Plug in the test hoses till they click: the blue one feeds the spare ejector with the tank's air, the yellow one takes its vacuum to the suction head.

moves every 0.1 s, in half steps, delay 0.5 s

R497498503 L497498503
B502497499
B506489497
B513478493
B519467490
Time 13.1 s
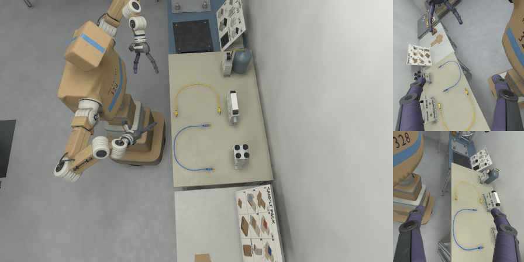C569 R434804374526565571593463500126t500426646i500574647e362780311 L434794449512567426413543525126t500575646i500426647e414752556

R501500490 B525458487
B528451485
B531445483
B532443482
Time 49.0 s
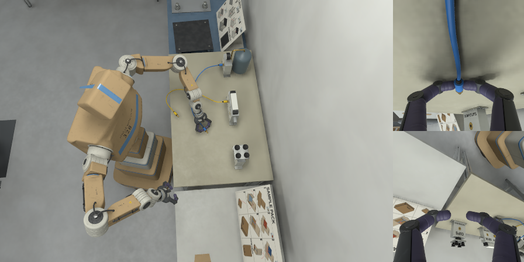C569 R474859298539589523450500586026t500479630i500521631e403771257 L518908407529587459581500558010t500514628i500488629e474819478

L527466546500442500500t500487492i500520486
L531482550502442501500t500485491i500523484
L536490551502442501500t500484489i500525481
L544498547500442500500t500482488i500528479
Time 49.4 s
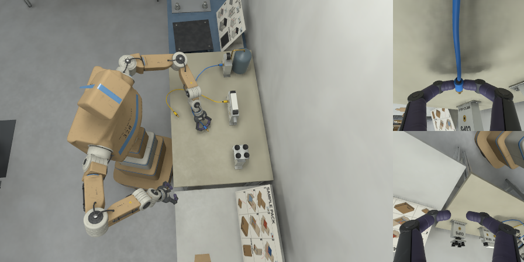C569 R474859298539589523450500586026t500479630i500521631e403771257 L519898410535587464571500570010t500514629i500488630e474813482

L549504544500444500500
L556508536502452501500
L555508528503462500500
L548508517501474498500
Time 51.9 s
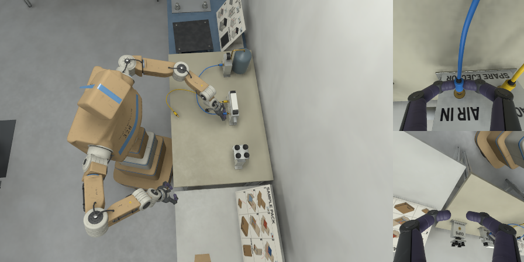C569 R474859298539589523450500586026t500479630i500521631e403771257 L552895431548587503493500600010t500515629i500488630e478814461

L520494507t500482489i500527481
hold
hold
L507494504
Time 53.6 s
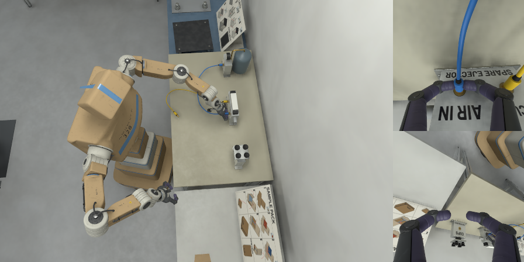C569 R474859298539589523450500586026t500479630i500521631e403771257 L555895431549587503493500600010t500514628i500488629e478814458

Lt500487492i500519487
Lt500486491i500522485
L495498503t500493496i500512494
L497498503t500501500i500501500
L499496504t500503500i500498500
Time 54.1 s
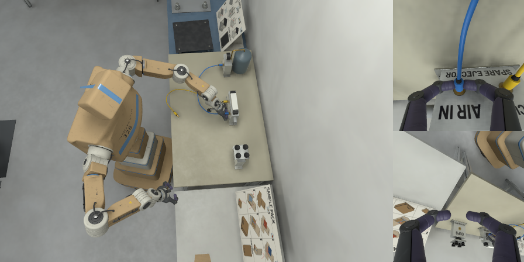C569 R474859298539589523450500586026t500479630i500521631e403771257 L555894431549587503493500600010t500514629i500488630e478814458

Lt500504500i500496500
L492492504t500507501i500492500
L483482502t500504500i500492500
L474468499t500502500i500495500
L469454500
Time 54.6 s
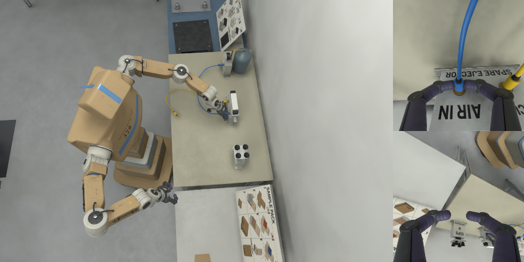C569 R473859298539589523450500586026t500479630i500521631e403771257 L555894431549587503493500600012t500516629i500487630e478814458

L472454500e503470521
L477462502
L486474501
L492486504
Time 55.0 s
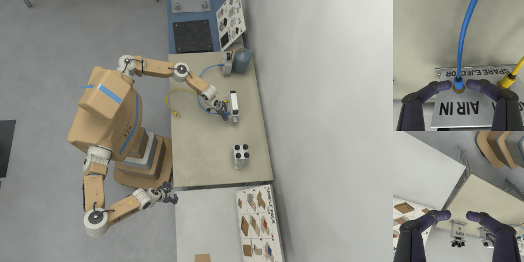C569 R474859298539589523450500586026t500479630i500521631e403771257 L554892431549587503493500600026t500522630i500479630e478813460

hold
hold
hold
hold
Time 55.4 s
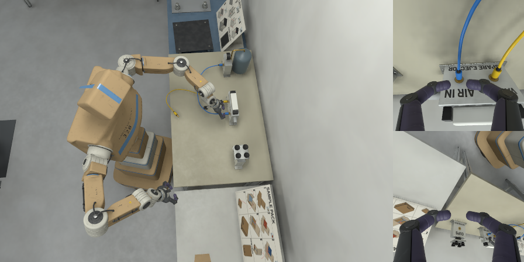C569 R474859298539589523450500586026t500479630i500521631e403771257 L549884431549587503493500600027t500522630i500479630e478808466

hold
L500500500
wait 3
L478484505500510500500t500501500i500499500
L455470507500520500500
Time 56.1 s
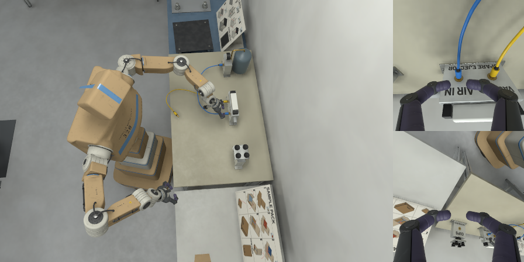C569 R474859298539589523450500586026t500479630i500521631e403771257 L548883431549587503493500600027t500522630i500479630e478807467

L423468511500532500500
L397478518500542500500
L383490522500546500500
L376500524499546502500
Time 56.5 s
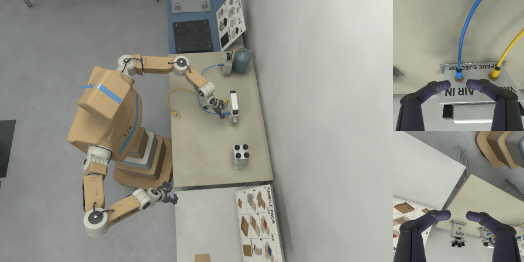C569 R474859298539589523450500586026t500479630i500521631e403771257 L548884431549587503494500600027t500522630i500479630e478807468

L378508521499544502500
L376512521499544502500e445504584
L376514521499542502500
L374518523499544502500
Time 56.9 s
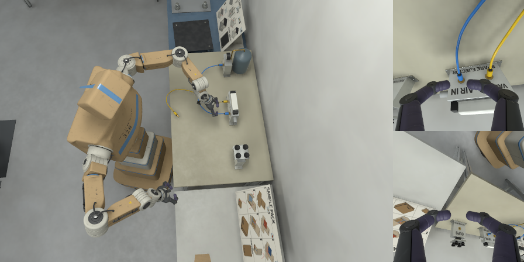C569 R474859298539589523450500586026t500479630i500521631e403771257 L535879432549587494514499599028t500522630i500478630e475805483

L380520522500544500500
L382524519500544500500
L385530516499546502500
L390536513499548502500
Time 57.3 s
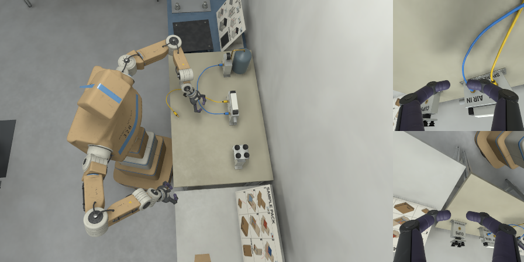C569 R474859298539589523450500586026t500479630i500521631e403771257 L510880437545587479544499590028t500522630i500478630e465806502

L411538507499544502500
L433540502499538502500
L463538498499528502500
L481532495498522499500
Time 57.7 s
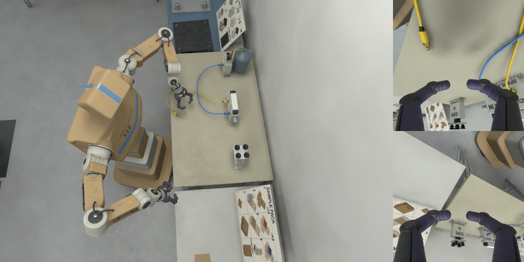C569 R474859298539589523450500586026t500479630i500521631e403771257 L485884441537586466569498573028t500522630i500478630e451809517

L493518496
hold
L497498500
hold
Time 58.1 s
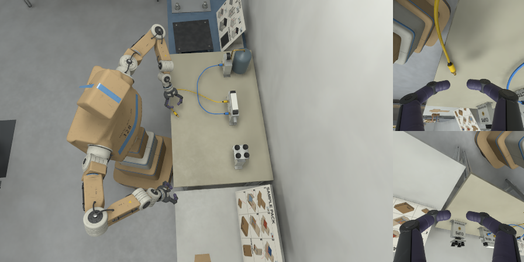C569 R473859298539589523450500586026t500479630i500521631e403771257 L467892442525587457587499548028t500522630i500478630e439811524

hold
hold
L498498499
hold
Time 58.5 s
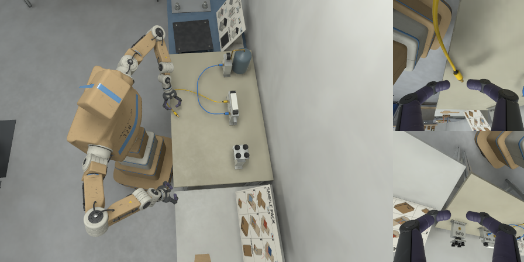C569 R474859298539589523450500586026t500479630i500521631e403771257 L464897442521586454592499540028t500522630i500478630e438813524

L500498500
hold
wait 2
L499508494500502500500
L500518487
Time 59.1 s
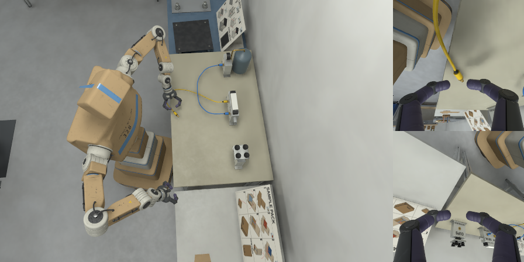C569 R474859298539589523450500586026t500479630i500521631e403771257 L464897441521586454592499540028t500522630i500478630e439813523

L503526484502502501500
L504528483e528518479
L504528483500502500500
L504524485t500495500i500505500
L502520488
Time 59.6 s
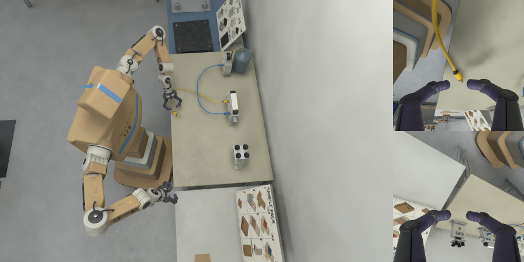C569 R474859298539589523450500586026t500479630i500521631e403771257 L465898441520586454592499539028t500522630i500478630e439813523

L501512493
L500506497t500498500i500505500
Lt500498500i500505500
Lt500498501
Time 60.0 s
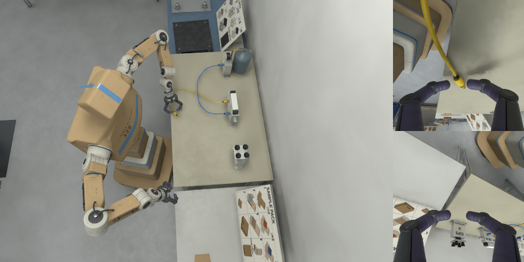C569 R474859298539589523450500586026t500479630i500521631e403771257 L466904437519587454592500538028t500522630i500478630e444817519

Lt500502500i500500501
Lt500495497i500510495
Lt500487492i500521486
L499496502t500482488i500527480
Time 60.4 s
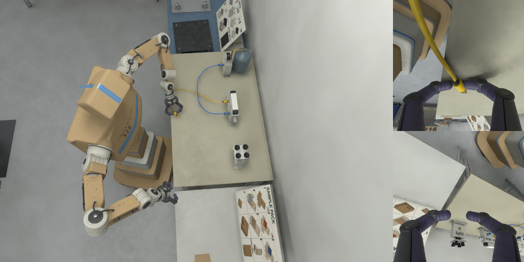C569 R474859298539589523450500586026t500479630i500521631e403771257 L466907435519587454593500538018t500517629i500483630e446820517

L497478500499498502500t500484490i500521486
L503458500499494502500i500520488
L515438497499488502500t500488493i500515492
L534428494500480503500t500492495i500510495
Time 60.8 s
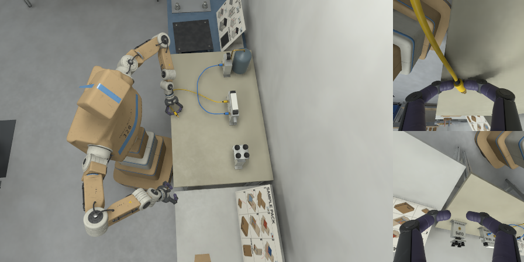C569 R474859298539589523450500586026t500479630i500521631e403771257 L466907435519587454593500538014t500517629i500486630e446820517

L555444491499472504500t500491494i500511494
L569466490498468506500t500489493i500514492
L566484490496468505500t500487491i500517489
L553492492497472503500t500485490i500520488
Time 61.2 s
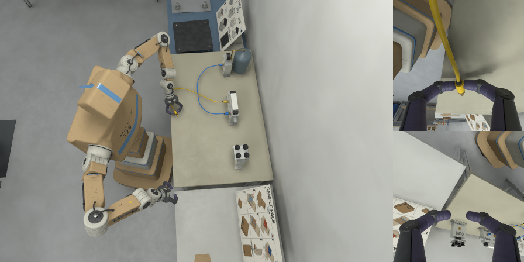C569 R474859298539589523450500586026t500479630i500521631e403771257 L467903435519587454592501540010t500515629i500489628e445818518

L535496495499478502500t500486490i500519488e524496481
L521496497500484500500t500490493i500514493
L508496499500490500500t500493495i500509496
L500498500i500508497
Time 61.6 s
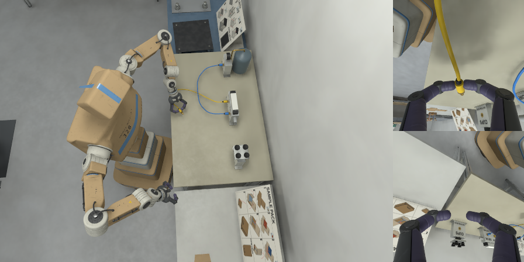C569 R474859298539589523450500586026t500479630i500521631e403771257 L477893434525587457583504556010t500515629i500489628e450813516

hold
Lt500490495i500512495
hold
B502495493
